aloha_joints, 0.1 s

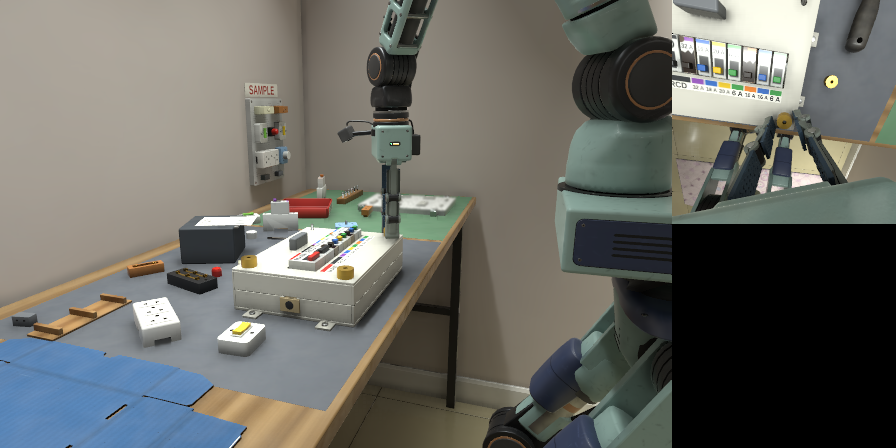R joints -24 27 -43 130 32 34 113, 381 -86 872, 0 0 -100, 40 -91 0, 34. Torso joints 340. Base. Camera 140 797 1093, 36 -90 -23, -93 -36 -2
[-0.425, 0.468, -0.750, 2.265, 0.565, 0.600, 1.974, 0.24, 0.340, 0.000, 0.000, 0.000]

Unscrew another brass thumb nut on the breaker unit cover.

[-0.516, 0.511, -0.855, 2.264, 0.651, 0.631, 2.321, 0.24, 0.340, 0.000, 0.000, 0.000]
